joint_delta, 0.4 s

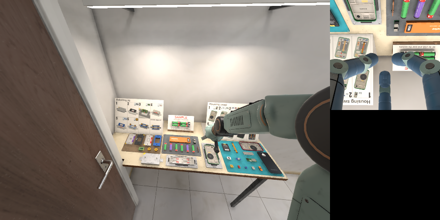R joints 4 12 120 -1 9 -59, 527 -39 212, 53 -5 -85, 49 83 26, 24, tips 0 -20 147, 17 10 147, -18 10 147. Torso joints 292. Base. Camera 59 213 737, 81 2 -59, 3 -100 0

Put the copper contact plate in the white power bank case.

R485563474500494340499t500500500i500501500m500501500 B500500500
